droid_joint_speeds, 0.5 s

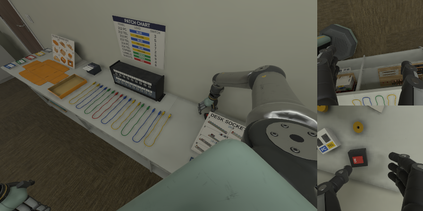R joints 72 65 -118 56 -48 17 33, 436 -648 85, -1 1 -100, 56 83 0, 74, tips 0 -47 145, 23 45 147, 0 45 147, -23 45 147. L joints 100 71 -124 117 -66 -8 -32, 400 381 211, -1 -1 -100, 96 26 -1, 126, tips 0 76 145, 23 -74 147, 0 -74 147, -23 -74 147. Torso joints 917. Base. Head -30 50. Camera 121 -40 839, 56 -32 -77, -50 -87 0

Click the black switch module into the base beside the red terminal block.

[-0.19, -0.11, -0.02, -0.32, 0.13, 0.20, -0.06, 0.40, 0.000, 0.000, 0.000, 0.000, 0.000, 0.000, 0.000, 0.000, 0.000, 0.000, 0.000, 0.000, 0.00, 0.00, 0.00, 0.00, 0.00, 0.00, 0.00, 0.00, 0.000, 0.000, 0.000, 0.000, 0.000, 0.000, 0.000, 0.000, 0.000, 0.000, 0.000, 0.000, 0.000, 0.000, 0.000, 0.000, 0.00, 0.00]
